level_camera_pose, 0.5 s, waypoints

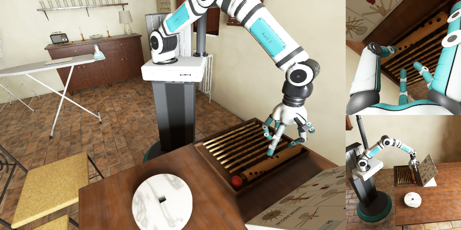R 376 442 473, 2 100 -3, -44 4 90, 55, tips 0 -38 147, 113 -37 129, 21 28 147, -20 28 147, -113 -37 129. Base. Camera 589, -4 55 84, 100 7 0
R594610368502600497456504590055t500500500i500500500m500500500r500500500l500500500 B500500500

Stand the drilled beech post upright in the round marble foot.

R594626368502600497456504590051t500504500i501500500m499499500r500499499l499500500
